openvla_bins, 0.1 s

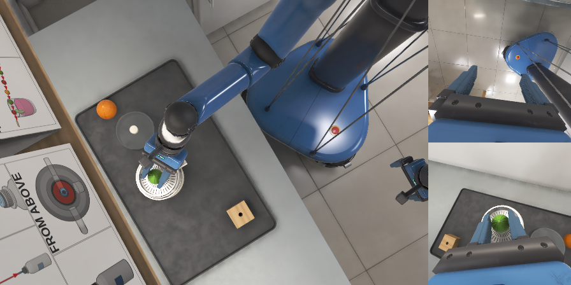R -155 90 1153, -36 65 67, -85 -52 4, 38. L 552 108 1297, -2 13 99, -46 -88 11, 94. Base. Camera 1354, 1 -10 -99

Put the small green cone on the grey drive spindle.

128 128 128 128 128 128 76 128 128 128 128 128 128 255 128 128 128
